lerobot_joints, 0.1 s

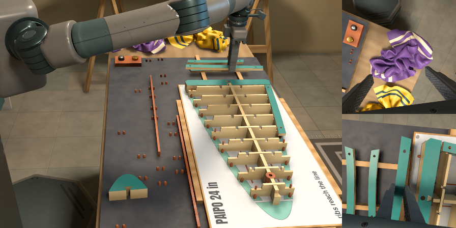R joints 113 37 -120 69 -68 82 59, 729 -357 959, 0 0 -100, -55 -83 0, 20. L joints 118 30 -99 85 -67 97 -126, 639 174 1105, 0 0 -100, 0 100 0, 128. Torso joints 618. Base. Camera -235 -1266 1620, 50 66 -56, 81 -58 4
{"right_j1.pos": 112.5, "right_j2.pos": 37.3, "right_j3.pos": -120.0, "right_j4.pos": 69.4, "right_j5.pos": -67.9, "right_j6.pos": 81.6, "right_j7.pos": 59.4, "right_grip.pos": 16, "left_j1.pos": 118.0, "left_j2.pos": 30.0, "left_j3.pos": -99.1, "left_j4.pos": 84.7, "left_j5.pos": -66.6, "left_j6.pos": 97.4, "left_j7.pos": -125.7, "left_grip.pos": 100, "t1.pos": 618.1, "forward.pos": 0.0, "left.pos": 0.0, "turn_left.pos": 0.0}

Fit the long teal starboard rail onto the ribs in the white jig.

{"right_j1.pos": 118.6, "right_j2.pos": 45.8, "right_j3.pos": -123.0, "right_j4.pos": 81.8, "right_j5.pos": -69.1, "right_j6.pos": 81.5, "right_j7.pos": 79.4, "right_grip.pos": 0, "left_j1.pos": 118.0, "left_j2.pos": 29.9, "left_j3.pos": -99.1, "left_j4.pos": 84.6, "left_j5.pos": -66.6, "left_j6.pos": 97.4, "left_j7.pos": -125.8, "left_grip.pos": 100, "t1.pos": 618.1, "forward.pos": -0.2, "left.pos": 0.0, "turn_left.pos": 0.0}
